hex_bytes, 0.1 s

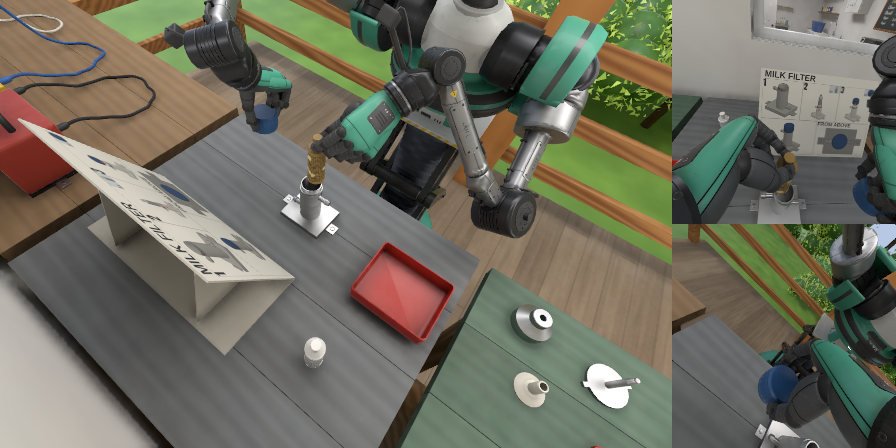R -106 444 546, 1 100 0, 47 0 88, 47, tips 15 15 124, 24 77 125, 6 76 125, -10 43 56, -22 42 51. L 9 387 421, -64 72 27, 38 0 92, 2, tips 15 -35 124, 16 -58 125, 6 -44 68, -10 -40 60, -21 -40 55. Base. Camera 1480, 8 83 54, 100 -9 0

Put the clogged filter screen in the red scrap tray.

800800800800800800AA580080080080080080080080080080080080080080080073978476E8357F77CEFFF7F380F8017F37E48028017FF7E98017F47EE800800800800800800
